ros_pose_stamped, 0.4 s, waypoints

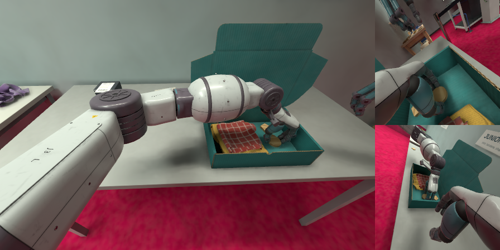R 565 -635 206, 0 0 -100, 58 81 0, 50, tips 21 23 153, 30 93 155, 6 93 154. L 638 -420 24, 4 -3 -100, 1 100 -3, 45, tips 21 -26 153, 30 -92 155, 6 -92 154. Base. Head -5 42. Camera 247 -7 490, 74 -7 -67, -9 -100 0
right_pose: {position: {x: 0.5647, y: -0.6355, z: 0.2061}, orientation: {x: -0.307, y: -0.952, z: 0.001, w: 0.001}}
right_gripper: {position: 0.0500}
right_thumb: {thumb_x: 0.0212, thumb_y: 0.0227, thumb_z: 0.1534}
right_index: {index_x: 0.0298, index_y: 0.0932, index_z: 0.1546}
right_middle: {middle_x: 0.0058, middle_y: 0.0930, middle_z: 0.1544}
left_pose: {position: {x: 0.6380, y: -0.4197, z: 0.0243}, orientation: {x: 0.006, y: 1.000, z: -0.014, w: 0.022}}
left_gripper: {position: 0.0448}
left_thumb: {thumb_x: 0.0209, thumb_y: -0.0264, thumb_z: 0.1527}
left_index: {index_x: 0.0298, index_y: -0.0917, index_z: 0.1547}
left_middle: {middle_x: 0.0060, middle_y: -0.0916, middle_z: 0.1544}
base: {forward: 0.0000, left: 0.0000, turn_left: 0.000}
head: {pan: -0.089, tilt: 0.734}

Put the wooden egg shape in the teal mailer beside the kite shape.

right_pose: {position: {x: 0.5646, y: -0.6355, z: 0.2062}, orientation: {x: -0.307, y: -0.952, z: 0.001, w: 0.001}}
right_gripper: {position: 0.0499}
right_thumb: {thumb_x: 0.0211, thumb_y: 0.0228, thumb_z: 0.1534}
right_index: {index_x: 0.0298, index_y: 0.0931, index_z: 0.1546}
left_pose: {position: {x: 0.6381, y: -0.4197, z: 0.0242}, orientation: {x: 0.006, y: 1.000, z: -0.015, w: 0.022}}
left_gripper: {position: 0.0496}
left_thumb: {thumb_x: 0.0206, thumb_y: -0.0234, thumb_z: 0.1529}
left_index: {index_x: 0.0299, index_y: -0.0946, index_z: 0.1548}
left_middle: {middle_x: 0.0060, middle_y: -0.0945, middle_z: 0.1545}
head: {pan: -0.090, tilt: 0.732}
